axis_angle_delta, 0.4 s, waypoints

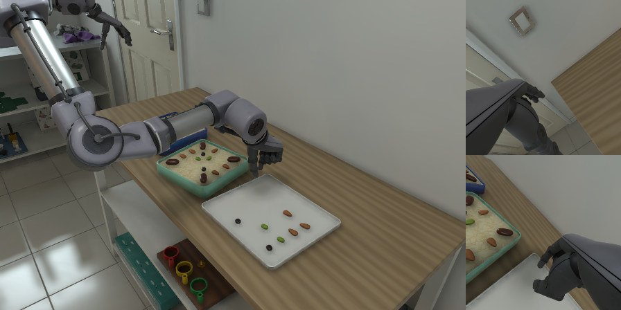R 490 -448 83, 0 0 -100, 94 34 0, 11, tips 15 28 124, 22 65 126, 5 43 74, -11 40 66, -27 37 59. L 454 443 250, 0 0 -100, -100 0 0, 96, tips 15 12 123, 26 -105 124, 5 -106 125, -16 -106 122, -40 -102 103. Base. Camera -62 -1054 613, 52 69 -51, 80 -60 1

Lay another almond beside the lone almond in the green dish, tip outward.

right position: -0.2 -9.4 -0.8; rotation: -0.01 -0.01 -1.00 26.8; gripper: 1.1; thumb: 0.0 0.0 0.0; index: 0.0 0.0 0.0; middle: 0.0 0.0 -0.1; ring: 0.0 0.0 0.0; little: 0.0 0.0 0.0
left position: 0.0 0.0 0.0
base: 0.0 0.0 0.0
